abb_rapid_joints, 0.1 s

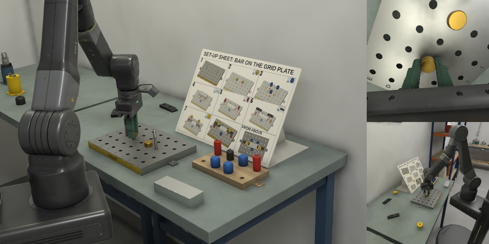R joints -59 36 107 0 37 89, 317 303 910, 0 0 -100, -50 -87 0, 25. Torso joints 494. Camera 66 -1233 1547, 25 90 -37, 95 -29 -7
MoveAbsJ [-59.1,36.3,106.6,0.1,37.3,89.0], vmax, fine, tool0;
g_MoveTo 24.6;
Set_torso [494.1];

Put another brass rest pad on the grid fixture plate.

MoveAbsJ [-59.1,37.6,106.8,0.2,35.7,89.0], vmax, fine, tool0;
g_MoveTo 0.0;
